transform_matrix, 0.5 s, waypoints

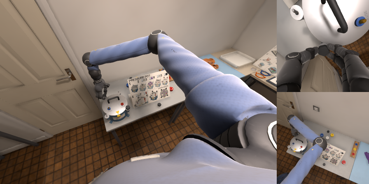R 765 80 170, 0 1 -100, -83 56 0, 23, tips 0 -23 176, 15 22 178, -15 23 177. Base. Head -19 50. Camera 131 -29 899, 60 -21 -77, -33 -95 0
matrix: -0.563 -0.826 0.003 0.765 -0.826 0.563 0.010 0.080 -0.010 0.003 -1.000 0.170; gripper: 0.023; thumb: 0.000 -0.023 0.176; index: 0.015 0.022 0.178; middle: -0.015 0.023 0.177
base: 0.000 0.000 0.000
head: -0.331 0.878

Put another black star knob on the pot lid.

matrix: -0.999 0.032 0.009 0.763 0.032 0.999 0.006 0.081 -0.009 0.006 -1.000 0.169; gripper: 0.008; thumb: 0.000 -0.005 0.169; index: 0.015 0.008 0.173; middle: -0.015 0.010 0.173
head: -0.330 0.878
